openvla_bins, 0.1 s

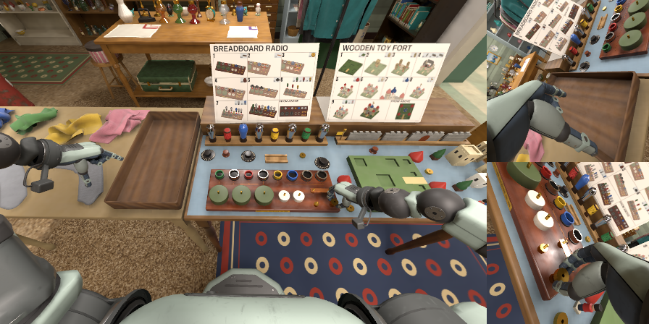R 310 135 627, 0 59 80, -41 -73 54, 17, tips 12 24 104, 19 53 105, 5 54 105, -9 36 47. L -380 23 508, 0 59 81, -52 69 -51, 61, tips 12 11 103, 13 -89 104, 5 -36 62, -9 -34 55. Base. Camera 1397, 0 -59 -80

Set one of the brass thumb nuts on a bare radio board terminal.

128 128 128 128 128 128 9 128 128 128 128 128 128 128 128 128 128 128 128 128 128 128 128 128 128 194 128 128 128 128 128 128 128 128 128 128 128 128 128 128 128
